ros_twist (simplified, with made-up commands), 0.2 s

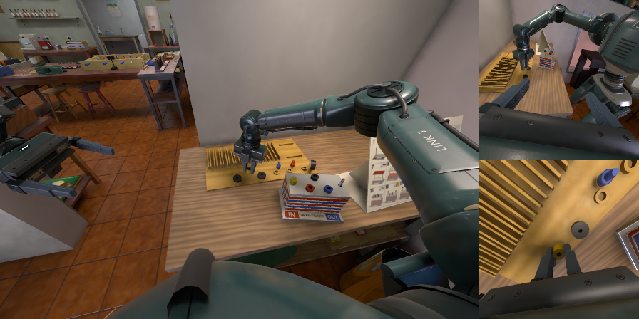R 537 -149 52, 0 0 -100, -64 -77 0, 20. L 416 246 259, -23 -93 -29, -97 25 -2, 110. Base. Camera 111 -18 504, 73 -16 -67, -21 -98 0

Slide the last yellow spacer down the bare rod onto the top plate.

right_twist: {linear: {x: -0.021, y: -0.029, z: 0.201}, angular: {x: 0.00, y: 0.00, z: 0.00}}
right_gripper: {position: 0.015}
left_twist: {linear: {x: 0.000, y: 0.000, z: 0.000}, angular: {x: 0.00, y: 0.00, z: 0.00}}
left_gripper: {position: 0.110}
cmd_vel: {linear: {x: 0.000, y: 0.000}, angular: {z: 0.00}}
